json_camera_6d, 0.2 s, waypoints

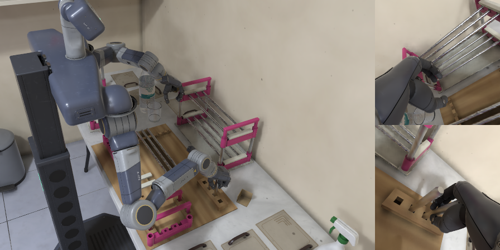R 120 255 1396, -6 79 61, 86 -26 43, 8, tips 15 35 123, 24 56 125, 6 59 125, -10 41 58, -21 40 53. L -67 -117 1536, -5 80 60, -86 27 -43, 38, tips 15 -20 124, 24 -73 125, 7 -73 125, -10 -40 66, -22 -39 59. Base. Camera 1868, 6 -79 -61
{"right": {"position": [0.120, 0.255, 1.396], "rotation": [-0.503, -0.550, 0.667, 0.862, -0.264, 0.433], "gripper": 0.008, "thumb": [0.015, 0.035, 0.123], "index": [0.024, 0.056, 0.125], "middle": [0.006, 0.059, 0.125], "ring": [-0.010, 0.041, 0.058], "little": [-0.021, 0.040, 0.053]}, "left": {"position": [-0.067, -0.117, 1.536], "rotation": [0.501, 0.544, -0.673, -0.864, 0.267, -0.427], "gripper": 0.038, "thumb": [0.015, -0.020, 0.124], "index": [0.024, -0.073, 0.125], "middle": [0.007, -0.073, 0.125], "ring": [-0.010, -0.040, 0.066], "little": [-0.022, -0.039, 0.059]}, "base": [0.000, 0.000, 0.000]}

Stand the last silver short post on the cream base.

{"right": {"position": [0.120, 0.248, 1.391], "rotation": [-0.503, -0.551, 0.666, 0.862, -0.261, 0.435], "gripper": 0.000, "thumb": [0.016, 0.045, 0.121], "index": [0.023, 0.053, 0.124], "middle": [0.006, 0.055, 0.123], "ring": [-0.011, 0.042, 0.056], "little": [-0.021, 0.041, 0.052]}, "left": {"position": [-0.047, -0.088, 1.516], "rotation": [0.501, 0.546, -0.672, -0.864, 0.266, -0.427], "gripper": 0.038, "thumb": [0.015, -0.020, 0.124], "index": [0.024, -0.073, 0.125], "middle": [0.007, -0.073, 0.125], "ring": [-0.010, -0.040, 0.065], "little": [-0.022, -0.040, 0.059]}, "base": [0.000, 0.000, 0.000]}
